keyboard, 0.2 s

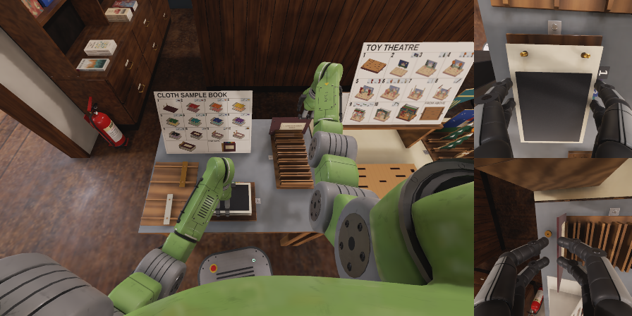R 303 678 631, 0 97 26, 1 26 -97, 12, tips 19 -14 146, 18 14 146, -18 14 146, -18 -14 146. L -57 795 269, -2 100 0, 0 0 100, 126, tips 19 72 147, 18 -70 147, -18 -70 147, -18 71 146. Base. Head -10 60. Camera 1651, 0 87 50, 100 0 0

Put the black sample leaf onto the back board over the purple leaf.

L> r1 thumb 0 4 -1 index 0 -4 -1 middle 0 -5 -1 ring 0 7 -2
